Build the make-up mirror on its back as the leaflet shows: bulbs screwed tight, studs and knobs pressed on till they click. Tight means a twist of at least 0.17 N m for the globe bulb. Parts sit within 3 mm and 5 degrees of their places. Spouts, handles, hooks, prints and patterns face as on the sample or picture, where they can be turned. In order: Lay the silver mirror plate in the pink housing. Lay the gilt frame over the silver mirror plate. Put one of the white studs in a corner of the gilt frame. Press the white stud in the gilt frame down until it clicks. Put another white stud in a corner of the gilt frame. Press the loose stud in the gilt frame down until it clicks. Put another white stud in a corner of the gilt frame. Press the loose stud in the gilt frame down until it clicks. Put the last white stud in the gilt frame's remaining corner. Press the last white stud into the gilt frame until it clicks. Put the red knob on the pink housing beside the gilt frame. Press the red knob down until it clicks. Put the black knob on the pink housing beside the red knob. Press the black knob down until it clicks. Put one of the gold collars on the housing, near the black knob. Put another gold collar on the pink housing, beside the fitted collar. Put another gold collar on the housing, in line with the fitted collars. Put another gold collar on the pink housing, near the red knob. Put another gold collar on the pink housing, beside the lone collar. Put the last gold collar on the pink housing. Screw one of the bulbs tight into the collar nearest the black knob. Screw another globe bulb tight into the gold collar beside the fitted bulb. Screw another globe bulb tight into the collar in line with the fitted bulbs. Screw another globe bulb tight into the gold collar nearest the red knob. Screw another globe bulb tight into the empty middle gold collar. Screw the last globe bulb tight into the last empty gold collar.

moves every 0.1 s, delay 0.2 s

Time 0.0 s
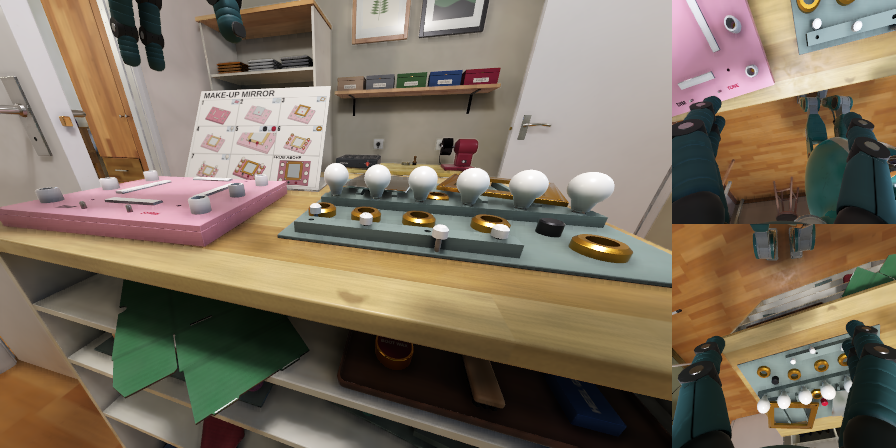C522 R529480268499600500415499552126t500425646i512574647m488574647e598446251 L464481311500600499586500449126t500575645i512426647m488426647e392429295 E531522

hold
B500501503
B502505513
B503509525
B504514538
B505518549
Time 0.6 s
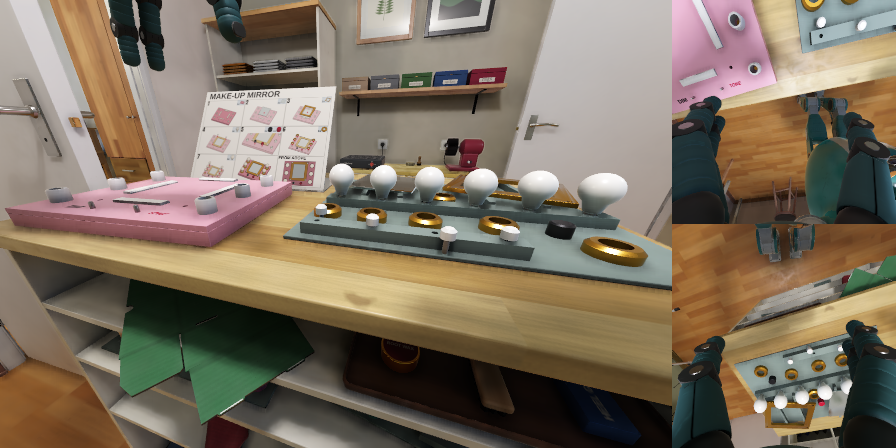C522 R529480269499600501414499551126t500425646i512574647m488574647e598447252 L463481311500600499586500450126t500575645i512426647m488426647e392429295 E531522

B506522558
B507524565
B507526570
B508528574
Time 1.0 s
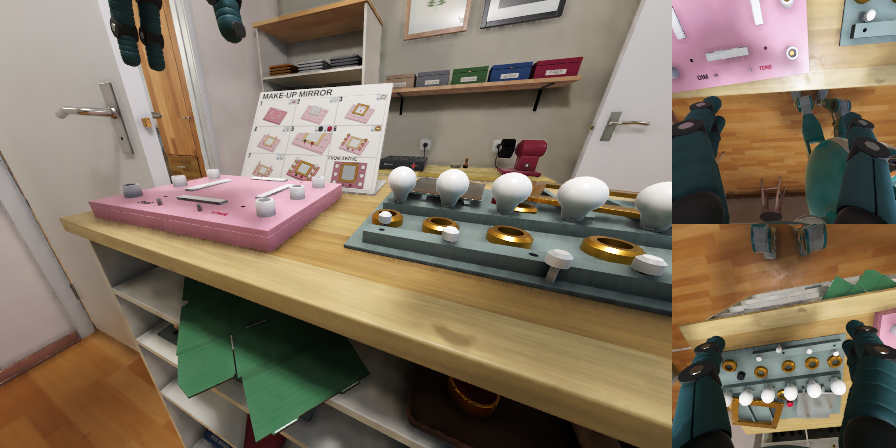C523 R529481272499600500414499550126t500425646i512574647m488574647e600447253 L463482314500600499587500451126t500575645i512426647m488426647e394430297 E531522

B508529576
B507528576
B507527572
B507525567
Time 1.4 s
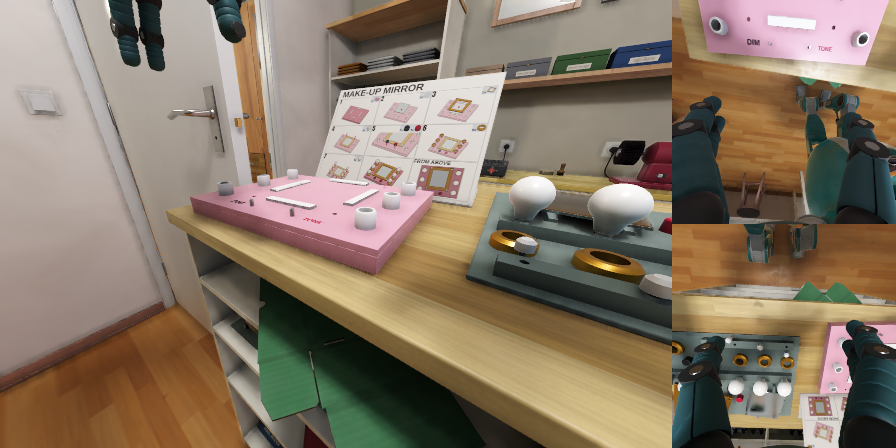C523 R525481273499600500413499550126t500425646i512574647m488574647e597447253 L459483313500600499587500451126t500575645i512426647m488426647e391431297 E531522

B506522560
B505518551
B504515540
B503511529
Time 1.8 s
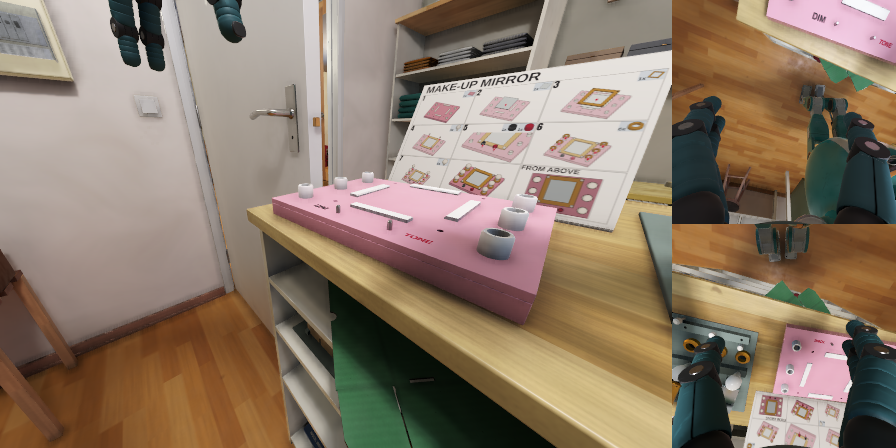C522 R528478269500600500414500551126t500425646i512574647m488574647e599444249 L462479310500600499586500450126t500575645i512426647m488426647e393427294 E531522

B502506516
hold
hold
hold
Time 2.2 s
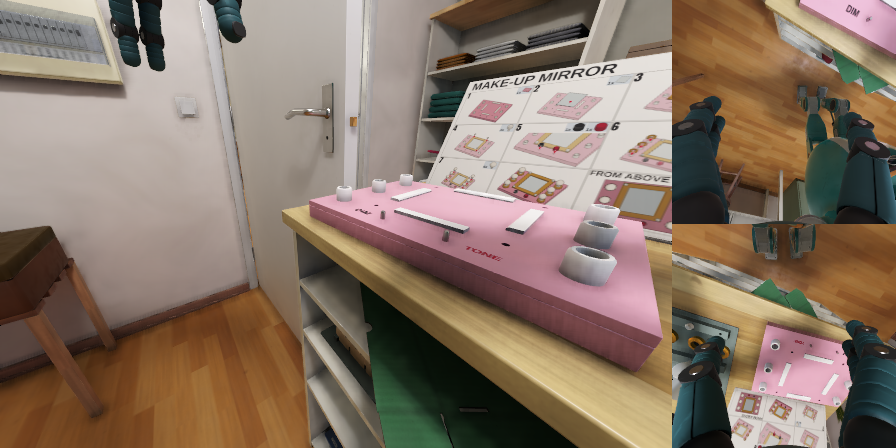C522 R530478272500600500415500552126t500425646i512574647m488574647e600444254 L465479314500600499586500449126t500575645i512426647m488426647e393427298 E531522

hold
hold
E495498
E476490
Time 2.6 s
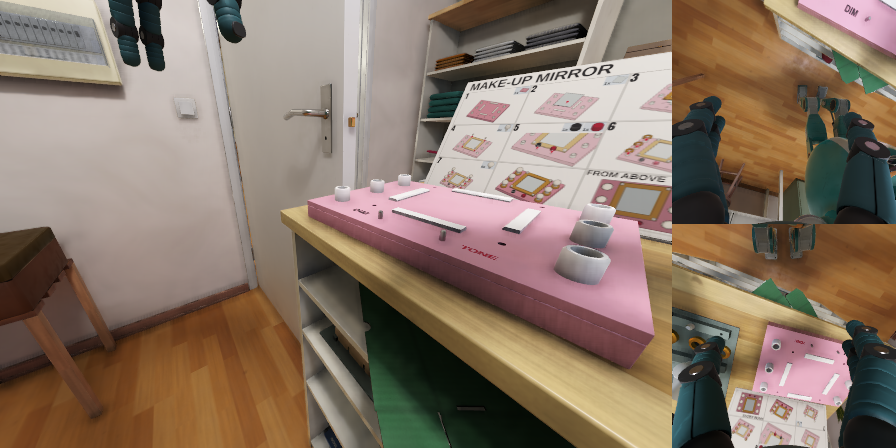C522 R530478272499600500415499552126t500425646i512574647m488574647e599444254 L465479314500600499586500449126t500575645i512426647m488426647e393427298 E531522

E445478
E411464
E384453
E370448
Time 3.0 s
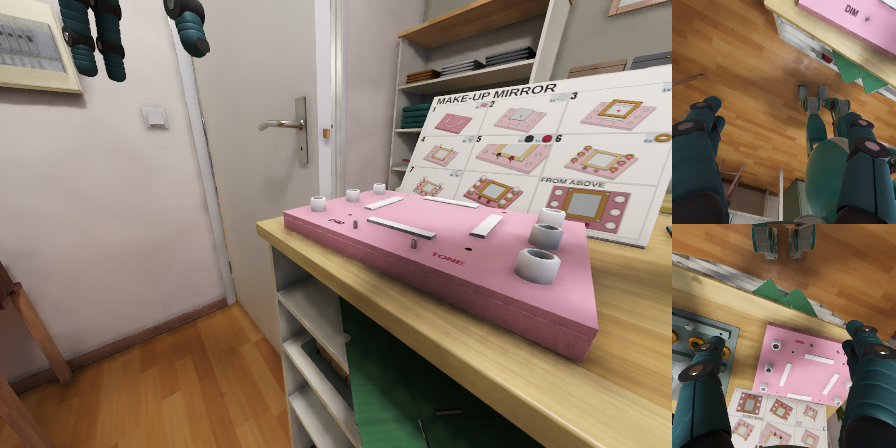C520 R525480271499600500411499545126t500425646i512574647m488574647e595446259 L457481309500600499589500455126t500575645i512426647m488426647e386429287 E523519

E372449
E389456
E420467
hold
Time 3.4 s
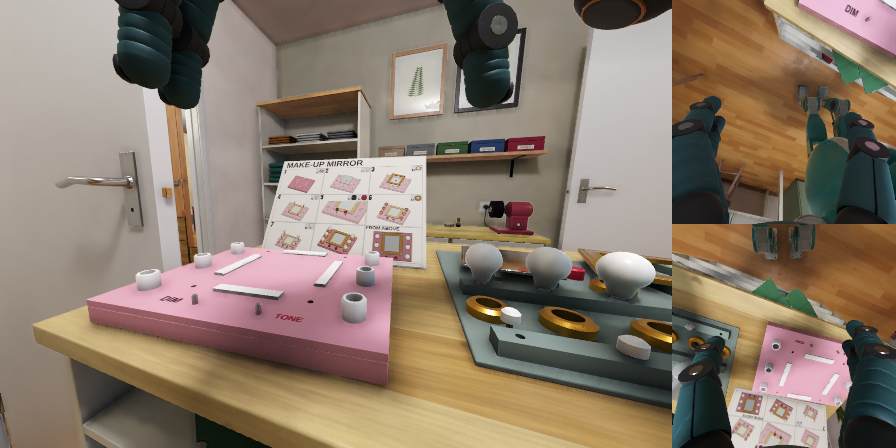C508 R500485277499600500400499494126t500425646i512574647m488574647e566451303 L422486275500600499600500507126t500575645i512426647m488426647e372434220 E492507

hold
hold
hold
hold
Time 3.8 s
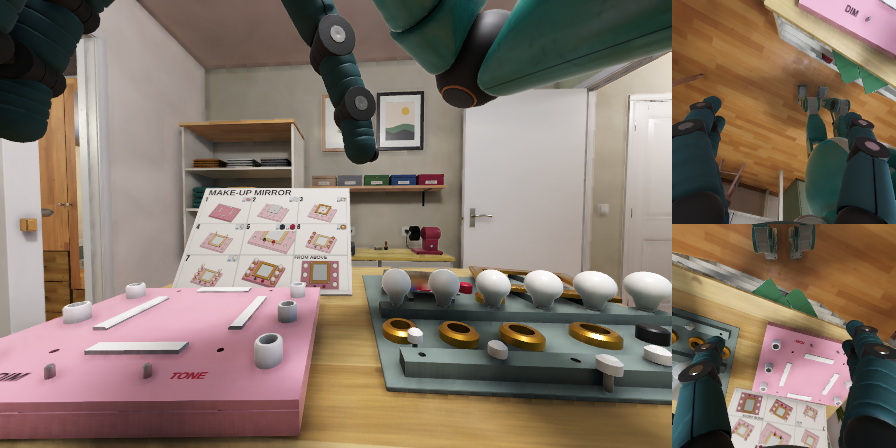C501 R484487276499600500405499468126t500425646i512574647m488574647e541453318 L410488253500600499594500533126t500575645i512426647m488426647e375436187 E480502

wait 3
R500500502500503500500
R500501506500508500500
R501501512499513500500
R502501517499519500500
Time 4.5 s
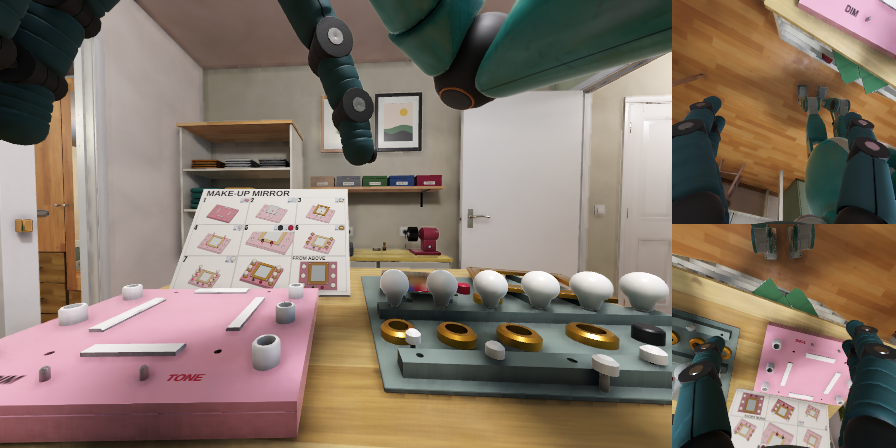C501 R484487276499600500404499470126t500425646i512574647m488574647e541453318 L409488252500600499594500534126t500575645i512426647m488426647e376436186 E480502

R502502522499526500500
R504503526499531500500
R506504531499536500500
R509505536499541500500
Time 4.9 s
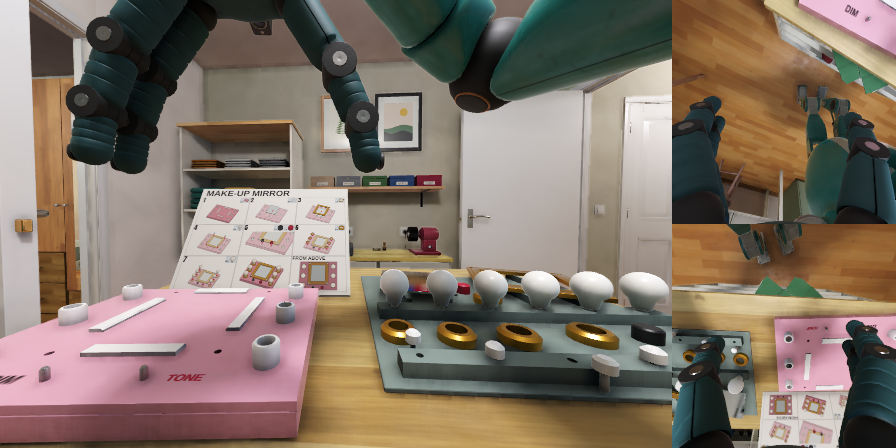C501 R484488284499600498400499503126t500425646i512574647m488574647e546453319 L409488252500600499594500534126t500575645i512426647m488426647e376436186 E480502

R512506540498545500500
R516506542498548500500
R520507544499550499500e534498497
R524508546499552498500
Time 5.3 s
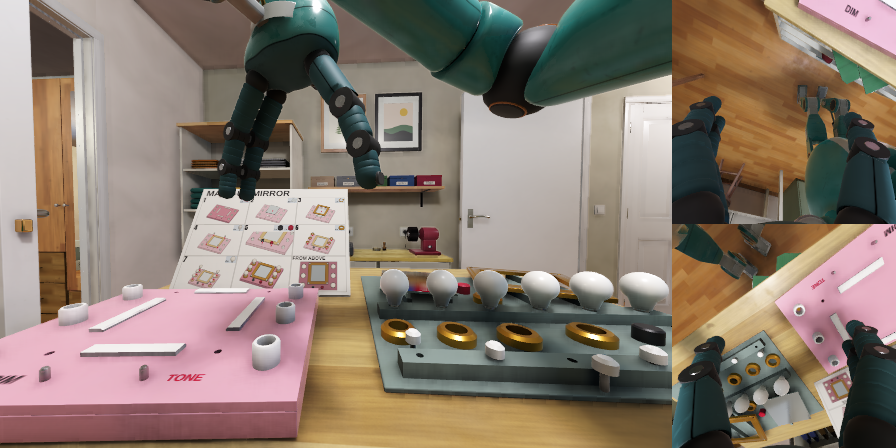C501 R489490301498600496422501562126t500425646i512574647m488574647e558455320 L409488252500600499594500534126t500575645i512426647m488426647e376436186 E480502

R528508547499553499500
R533509546500554499500
R538510544500553498500
R541510541500552498500e532498489
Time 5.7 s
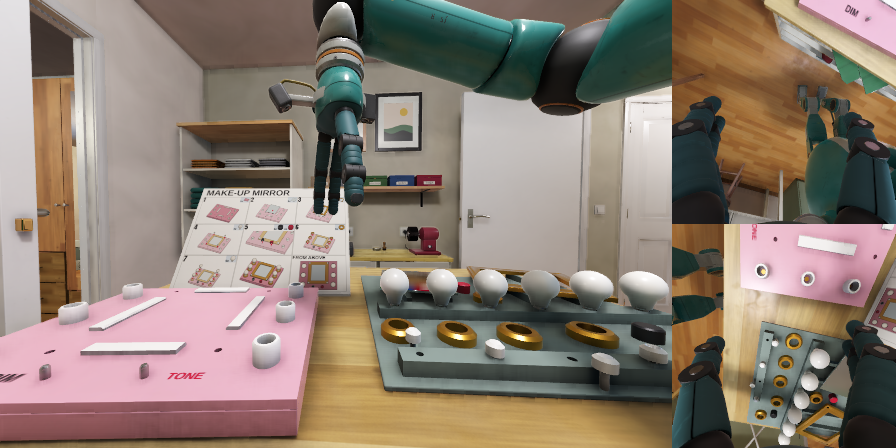C501 R501493321496600496490504599126t500425646i512574647m488574647e573455318 L409488252500600499594500534126t500575645i512426647m488426647e376436187 E480502

R542510537500550498500e530498488
R543508533500547498500e527498488
R542508529500543498500
R540508525501539497500
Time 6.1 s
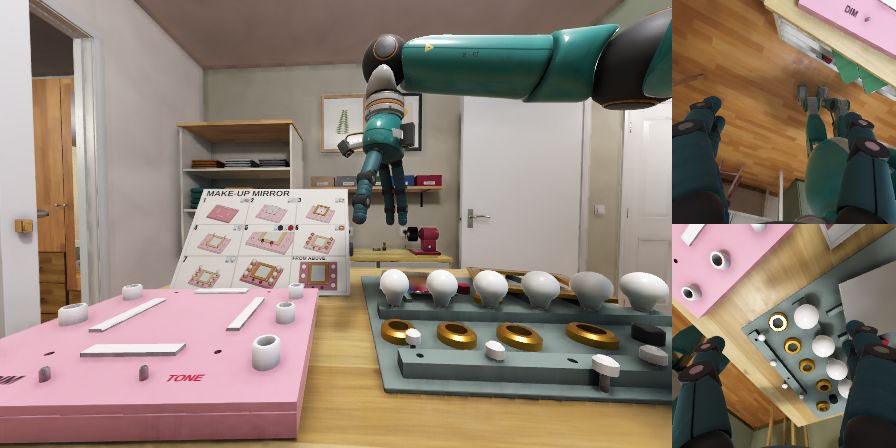C501 R519498338497600498563504578126t500425646i512574647m488574647e587455313 L409488252500600499594500534126t500575645i512426647m488426647e376436186 E480502

R537506520501534497500
R533505516501529498500
R527504512501524499500
R520503509501517499500
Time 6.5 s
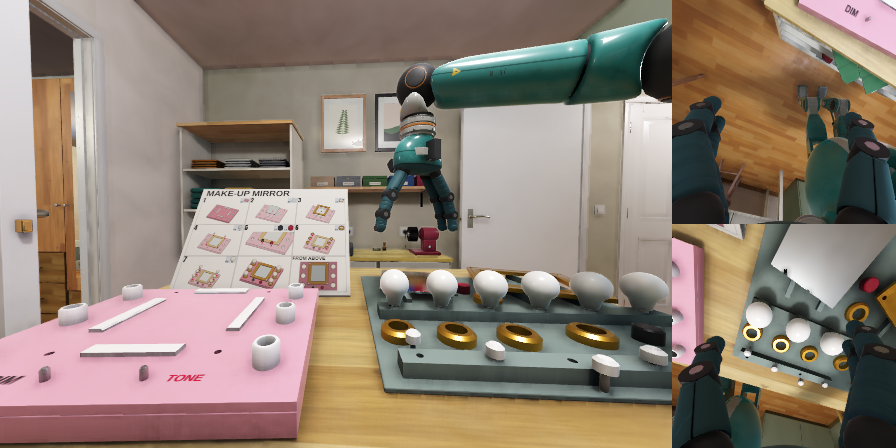C501 R536501348499600499595501532126t500425646i512574647m488574647e597456308 L409488252500600499594500534126t500575645i512426647m488426647e376436186 E480502

R513502505500510499500
R506501502500505499500
hold
hold
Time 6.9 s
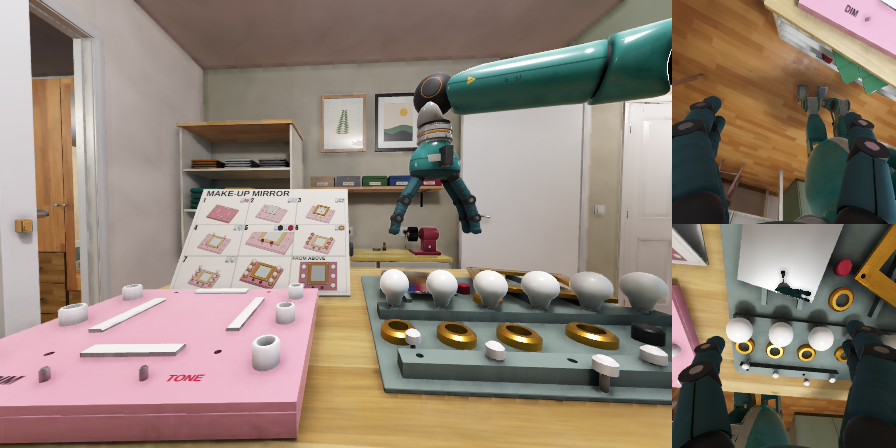C501 R544502352500600500600500509126t500425646i512574647m488574647e601456305 L409488252500600499594500534126t500575645i512426647m488426647e376436186 E480502

hold
Rt500498499i500502499m500502499
Rt500491495i500509496m500509496
Rt500482488i500519489m500519489
Rt500477483i500524484m500524484
Rt500481485i500520486m500520486
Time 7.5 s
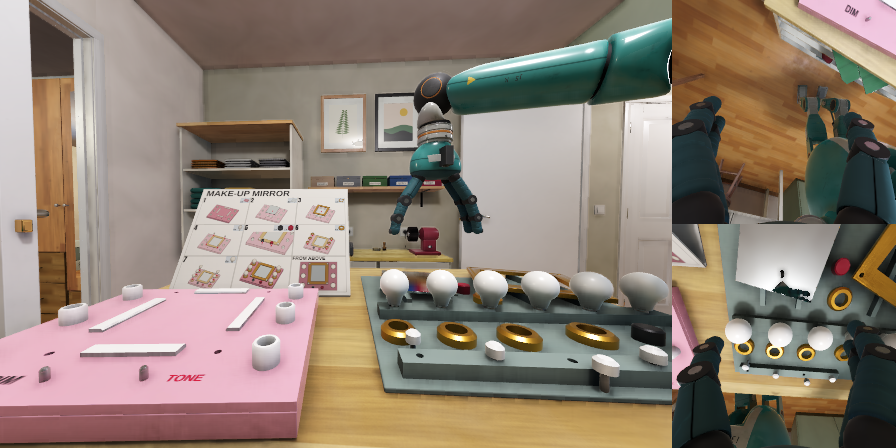C501 R544502352500600500600500509126t500422644i512576646m488576646e601456305 L409488252500600499594500534126t500575645i512426647m488426647e376436186 E480502

Rt500489490
hold
Ri500502498m500502498
hold
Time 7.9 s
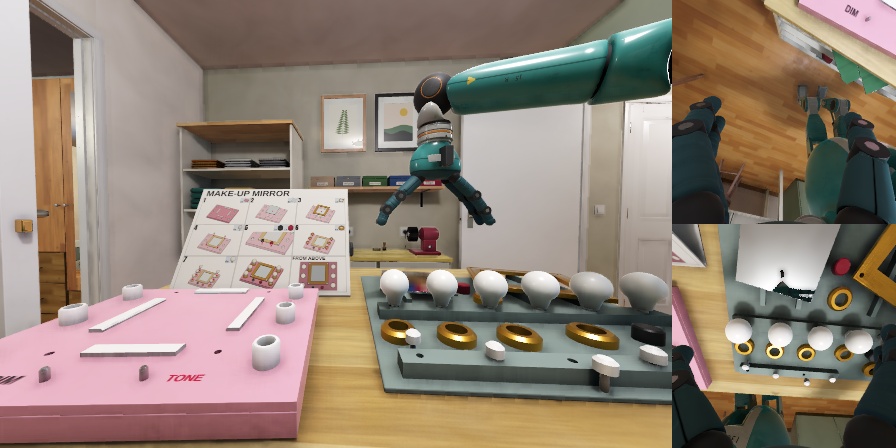C501 R544502352500600500600500509126t500399627i512600630m488600630e601456305 L409488252500600499594500534126t500575645i512426647m488426647e376436186 E480502

R500501504500501500500t500508507i500491505m500491505
R501504510500503500500t500503503i500498501m500498501
R501507518500505500500t500510507i500492505m500492505
R501510527501507500500t500505504i500495503m500495503e489504508
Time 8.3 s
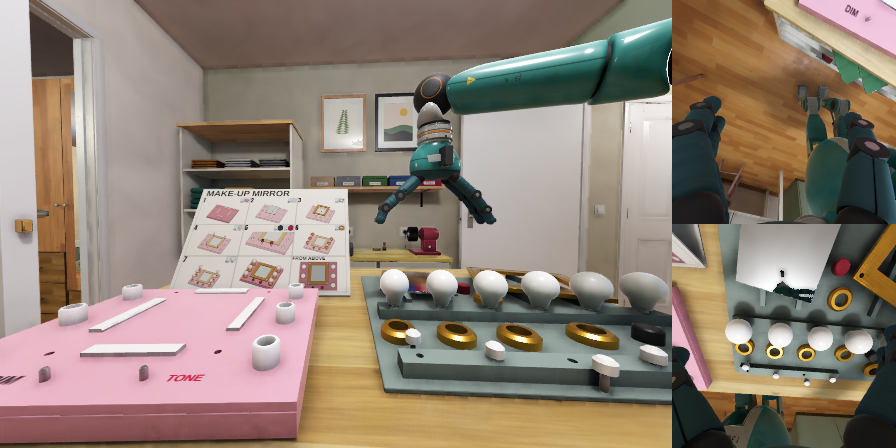C501 R544502352500600500600500508126t500400627i512599631m488599631e601456306 L409488252500600499594500534126t500575645i512426647m488426647e376436186 E480502

R501514534501509500500e483503511
R501516541500511500500t500502502i500496503m500496503e476509515
R501520543501511501500t500503503i500497502m500497502e473513517
R501527541501511500500t500505504i500493504m500493504e472515515
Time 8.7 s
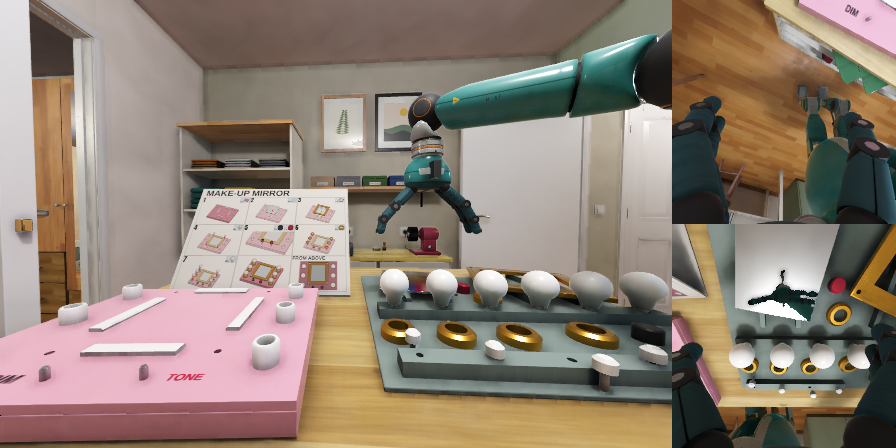C501 R545506363500600500600500498126t500407633i512592635m488592635e595457309 L409488252500600499594500534126t500575645i512426647m488426647e376436186 E480502

R502529535501509500500t500516508i500485507m500485507
R501531527501507500500t500500501i500501500m500501500
R501527518501505500500t500496498i500504498m500505498
R501522509i500507496m500507496
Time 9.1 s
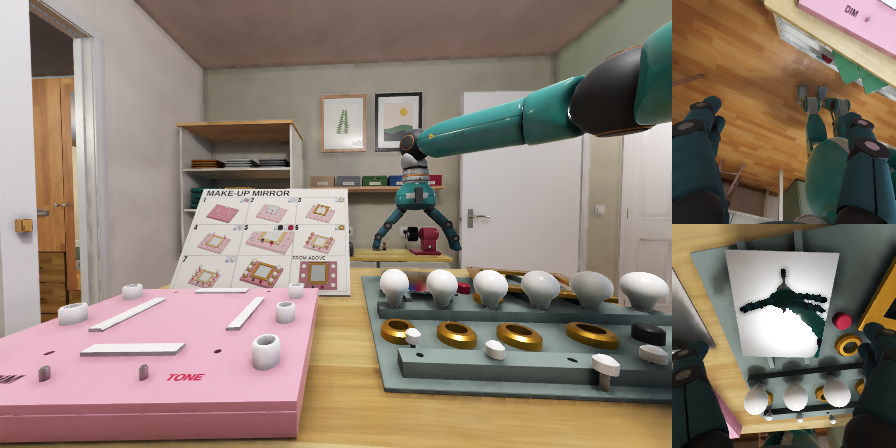C501 R545517381499600500598501482126t500414638i512584639m488584640e583464316 L409488252500600499594500534126t500575645i512426647m488426647e376436186 E480502

R501514503501501500500i500503498
R500506501
hold
hold
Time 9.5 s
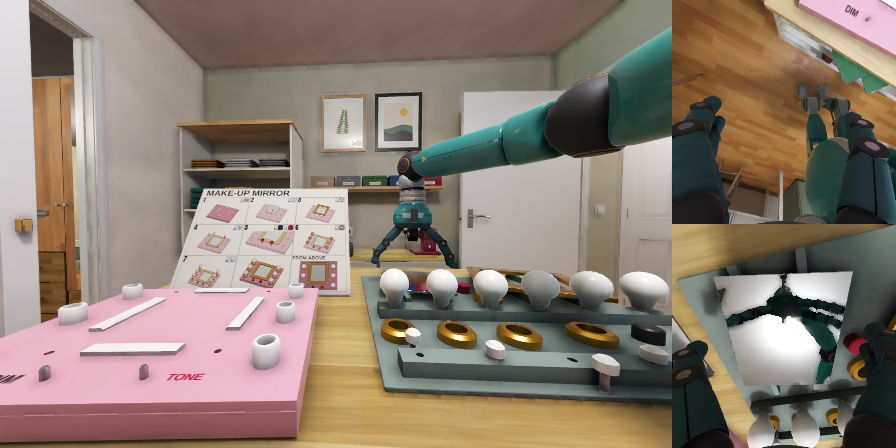C501 R546527386499600500597501478126t500410636i512588637m488588638e579468318 L409488252500600499594500534126t500575645i512426647m488426647e376436186 E480502

R500500500
R500506500
R500518499500501500500
R500522499
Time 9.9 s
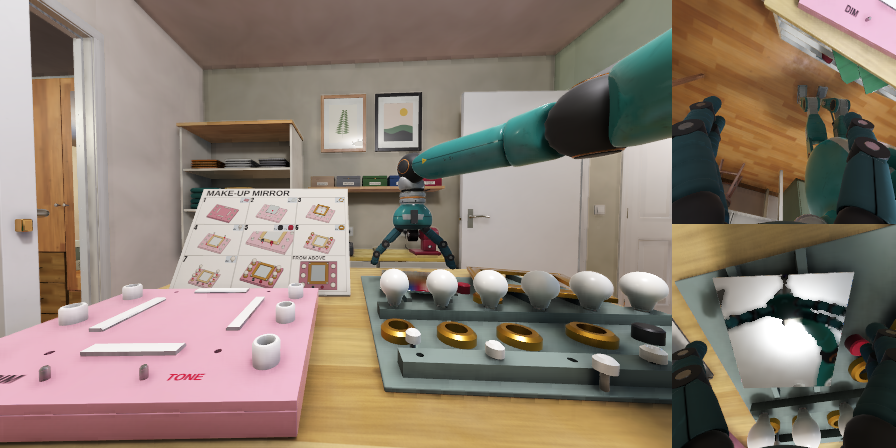C501 R546527386499600501597501478126t500410636i512589637m488588637e579469318 L409488252500600499594500534126t500575645i512426647m488426647e376436186 E480502

R500515500
R500507500t500510506i500492505m500493505
R500504500t500513509i500488508m500490508
R500502500t500512508m500490507
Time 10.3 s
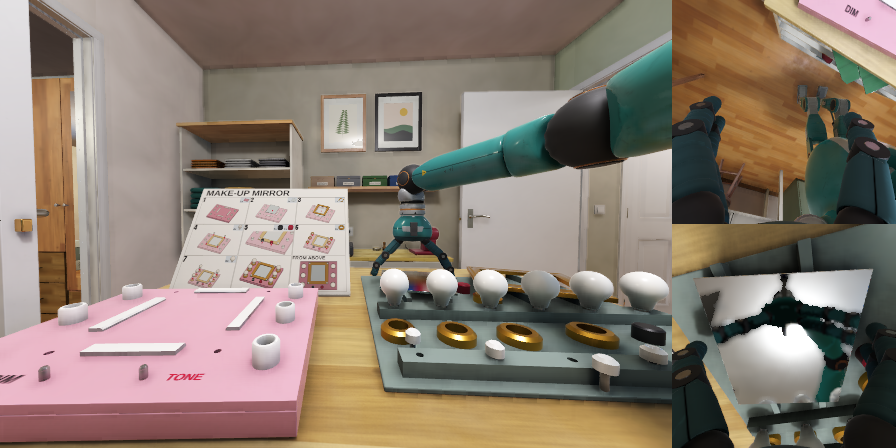C501 R546534386499600501597501477126t500410636i512588637m488588637e579472318 L409488252500600499594500534126t500575645i512426647m488426647e376436186 E480502

Rt500511505i500489506m500488506
Rt500502500i500499500m500498500
Rt500505502i500497501m500496501
Rt500509504i500494502m500494502
